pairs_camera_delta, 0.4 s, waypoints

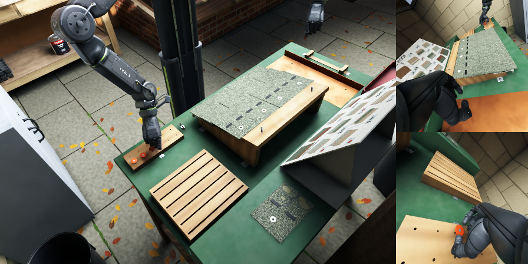R -144 44 986, 8 65 76, 19 74 -65, 15, tips 14 20 90, 14 59 91, 5 37 62, -8 34 55, -18 33 50. L 450 -403 1091, 8 64 76, 33 -74 59, 7, tips 15 -25 91, 15 -54 92, 5 -37 62, -8 -33 55, -18 -32 50. Base. Camera 1625, -8 -64 -76

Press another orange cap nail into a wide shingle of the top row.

R: position x=+1 y=+3 z=+4 grip=-2 thumb thumb_x=+1 thumb_y=+2 thumb_z=+0 index index_x=+0 index_y=-2 index_z=+0 middle middle_x=+0 middle_y=+0 middle_z=+0 ring ring_x=+0 ring_y=+0 ring_z=+0 little little_x=+0 little_y=+0 little_z=+0 | L: position x=+0 y=+0 z=+0 grip=+1 thumb thumb_x=+0 thumb_y=+1 thumb_z=+0 index index_x=+0 index_y=+0 index_z=+0 middle middle_x=+0 middle_y=+0 middle_z=+0 ring ring_x=+0 ring_y=+0 ring_z=+0 little little_x=+0 little_y=+0 little_z=+0 | base forward=+0 left=+0 turn_left=+0.0
